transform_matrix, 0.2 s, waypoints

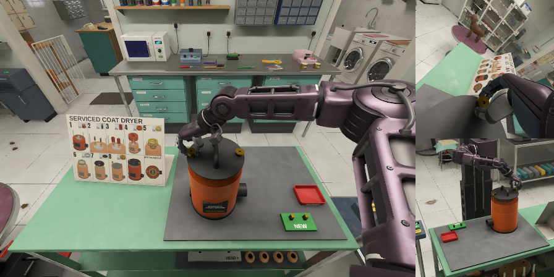R 493 13 283, 0 -1 -100, 34 94 -1, 19, tips 14 24 104, 20 55 105, 5 56 105, -8 34 48, -18 33 44. Base. Camera 135 -9 653, 75 -6 -66, -8 -100 0
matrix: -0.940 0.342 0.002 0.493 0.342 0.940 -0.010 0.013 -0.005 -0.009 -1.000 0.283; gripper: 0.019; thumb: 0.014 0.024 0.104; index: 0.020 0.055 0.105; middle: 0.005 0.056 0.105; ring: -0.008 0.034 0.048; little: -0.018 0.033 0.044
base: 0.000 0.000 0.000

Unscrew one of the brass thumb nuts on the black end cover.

matrix: -0.989 -0.148 0.005 0.494 -0.148 0.989 -0.007 0.013 -0.004 -0.008 -1.000 0.284; gripper: 0.004; thumb: 0.013 0.038 0.099; index: 0.019 0.049 0.103; middle: 0.005 0.049 0.102; little: -0.018 0.034 0.043
